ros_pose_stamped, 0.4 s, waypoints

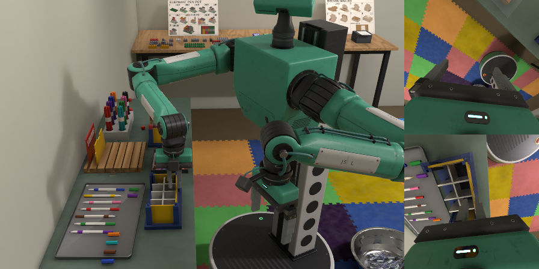R 504 104 109, 1 0 -100, -92 40 -1, 16. L 436 516 250, 0 0 -100, 0 -100 0, 110. Base. Camera 879 1067 850, -39 -79 -48, -90 44 0
right_pose: {position: {x: 0.5044, y: 0.1036, z: 0.1089}, orientation: {x: -0.547, y: 0.837, z: -0.002, w: 0.003}}
right_gripper: {position: 0.0160}
left_pose: {position: {x: 0.4362, y: 0.5164, z: 0.2498}, orientation: {x: 1.000, y: 0.000, z: -0.001, w: 0.002}}
left_gripper: {position: 0.1100}
base: {forward: 0.0000, left: 0.0000, turn_left: 0.000}

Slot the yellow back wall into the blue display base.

right_pose: {position: {x: 0.5338, y: -0.0479, z: 0.1324}, orientation: {x: -0.548, y: 0.837, z: -0.002, w: 0.001}}
left_pose: {position: {x: 0.4363, y: 0.5158, z: 0.2500}, orientation: {x: 1.000, y: 0.000, z: 0.000, w: 0.001}}
base: {forward: 0.0000, left: -0.0002, turn_left: 0.000}
